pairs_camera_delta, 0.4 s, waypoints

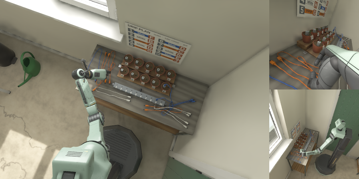R -251 -141 1542, 5 -13 99, 99 10 -3, 12, tips 23 34 129, 23 79 130, 8 52 89, -14 48 80. Base. Camera 1519, 0 -24 -97

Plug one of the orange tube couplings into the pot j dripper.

position x=-47 y=-8 z=-5 rotation rx=+0.1 ry=-6.4 rz=-24.6 grip=+1 thumb thumb_x=+0 thumb_y=+0 thumb_z=+0 index index_x=+0 index_y=+0 index_z=+0 middle middle_x=+0 middle_y=+0 middle_z=+0 ring ring_x=+0 ring_y=+0 ring_z=+0 | base forward=+0 left=+0 turn_left=+0.0
